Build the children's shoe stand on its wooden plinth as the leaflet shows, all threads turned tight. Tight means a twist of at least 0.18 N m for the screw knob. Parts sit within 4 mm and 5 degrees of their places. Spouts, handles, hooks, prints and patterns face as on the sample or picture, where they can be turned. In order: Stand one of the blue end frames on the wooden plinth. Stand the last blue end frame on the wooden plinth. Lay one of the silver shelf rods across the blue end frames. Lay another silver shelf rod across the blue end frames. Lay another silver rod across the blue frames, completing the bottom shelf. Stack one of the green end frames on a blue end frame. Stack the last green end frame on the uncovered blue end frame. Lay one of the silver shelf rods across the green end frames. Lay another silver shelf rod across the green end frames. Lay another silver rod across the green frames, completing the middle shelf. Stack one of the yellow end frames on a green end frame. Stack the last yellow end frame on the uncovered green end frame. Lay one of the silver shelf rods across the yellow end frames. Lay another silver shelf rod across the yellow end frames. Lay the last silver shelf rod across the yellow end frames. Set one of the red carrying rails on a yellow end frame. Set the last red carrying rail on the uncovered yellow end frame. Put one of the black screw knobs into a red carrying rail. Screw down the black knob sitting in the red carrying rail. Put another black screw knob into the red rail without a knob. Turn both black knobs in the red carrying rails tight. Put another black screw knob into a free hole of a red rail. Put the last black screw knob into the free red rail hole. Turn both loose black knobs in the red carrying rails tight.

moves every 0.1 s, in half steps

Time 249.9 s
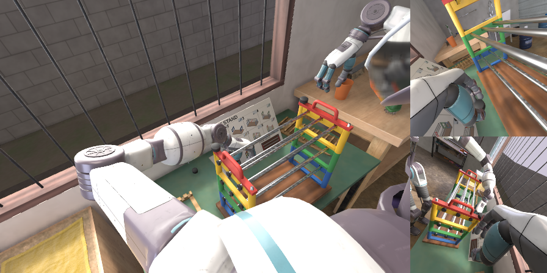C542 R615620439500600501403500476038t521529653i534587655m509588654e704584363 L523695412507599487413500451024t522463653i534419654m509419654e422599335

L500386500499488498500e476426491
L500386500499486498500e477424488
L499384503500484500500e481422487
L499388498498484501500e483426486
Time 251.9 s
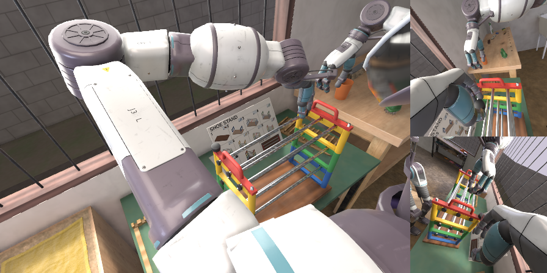C542 R615620439500600501403501476038t521529653i534587655m509588654e704584363 L575615398514599494455501411024t522463653i534419654m509419654e443535347

L609478470500486500500e597470548
L608484468499488498500e600476546
L608482471502490499500e602476539
L600492474502494499500e597484535
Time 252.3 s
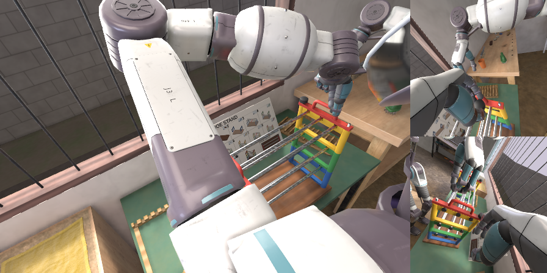C542 R615620439500600501403501476038t521529653i534587655m509588654e704584363 L598611392514599495462501407024t522463653i534419654m509419654e464529357

L586506476500496500500e587494531
L554528484e558512526
L524532495e530518517
L504522500
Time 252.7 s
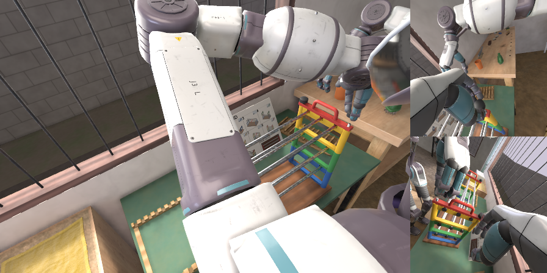C542 R615620439500600501403500476038t521529653i534587655m509588654e704584363 L608617389514599495463500407024t522463653i534419654m509419654e478529362

hold
hold
hold
hold
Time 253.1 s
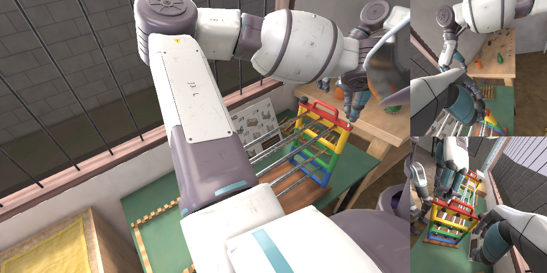C542 R615620439500600501403501476038t521529653i534587655m509588654e704584363 L608617389515599495463500407024t522463653i534419654m509419654e478530362

hold
L501500502
L501500502
hold
hold
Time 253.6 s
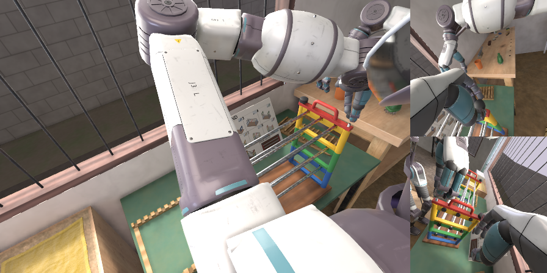C542 R615621439500600501403501476038t521529653i534587655m509588654e704584363 L608617389515599495463500407024t522463653i534419654m509419654e478530363

hold
L502510499502500499500
L501518497
L500522496502500499500
L501520497
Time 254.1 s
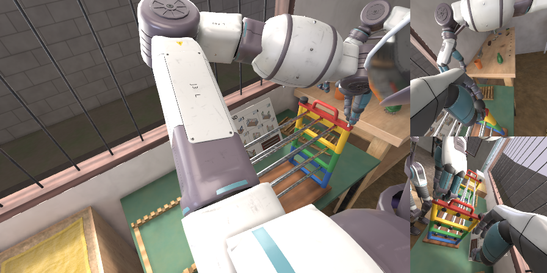C542 R615621439500600501403500476038t521529653i534587655m509588654e704584363 L608620389515599496463502407024t522463653i534419654m509419654e478532363

L501518497
L500514500
L500512500
L500512500e505502502
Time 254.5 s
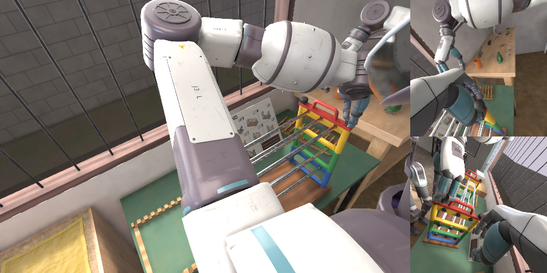C542 R615620439500600501403500476038t521529653i534587655m509588654e704584363 L608623389515599496463502407024t522463653i534419654m509419654e479535364

L500508500
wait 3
Lt501492498i499505499m500504499
Lt500497500i500502500m500501500
Lt500501500i500499500m500499500
hold
Lt500501500i500499500m500499500
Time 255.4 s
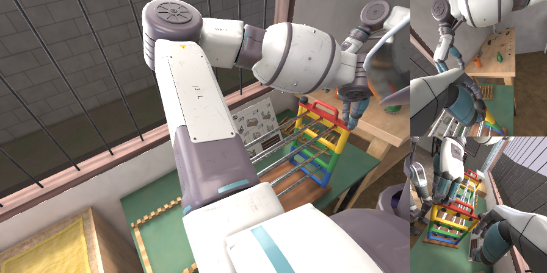C542 R615621439500600501403500476038t521529653i534587655m509588654e704584363 L608624389515599496463502407028t522465654i534417655m509418654e479535365

Li500499500m500499500
Lt500503500i500497500m500497500
Lt500507500i500494500m500493500
Lm500494500
Li500498500m500497500
hold
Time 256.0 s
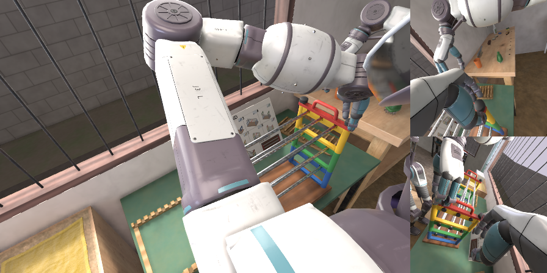C542 R615621439500600501403500476038t521529653i534587655m509588654e704584363 L608624389515599496463502407040t522472653i534412655m509411654e479535365

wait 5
L500496500
L500478500
L498458501
L486438504e481462478
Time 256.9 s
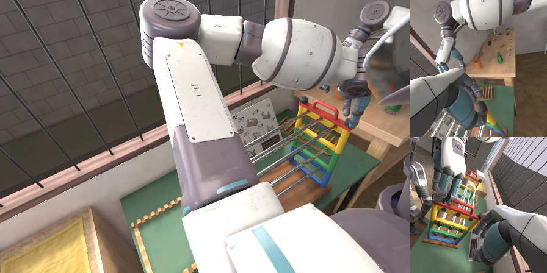C542 R615621439500600501403500476038t521529653i534587655m509588654e704584363 L608620389515599496463502407040t522472653i534412655m509411654e478532363

L470430507t500499500i500501500m500501500e466456469
L441436516e436464461
L412452525e412482457
L393466531500502500500e400498454
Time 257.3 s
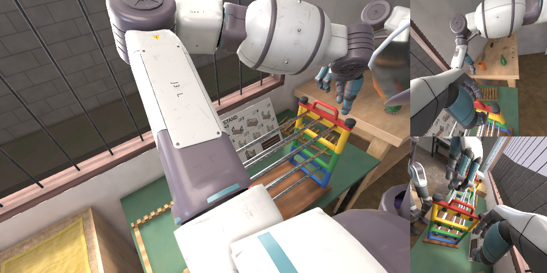C542 R615620439500600501403500476038t521529653i534587655m509588654e704584363 L597607392515599497463502407039t522471653i534413655m509412654e466525356

L390476533501504502500e396504451
L392486532501504502500e404508449
L393488531499504503500e410510447
L394492529499506503500e414518447
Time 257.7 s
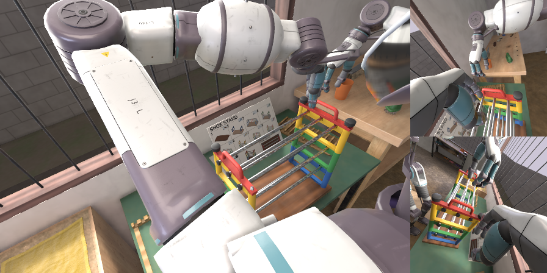C542 R615620439500600501403500476038t521529653i534587655m509588654e704584363 L574603399514599497461503408038t522471653i534413655m509412654e445527345

L392496529499506503500e418520445
L392500532501506502500e424522445
L390498533502506504500
L390502533500506504500
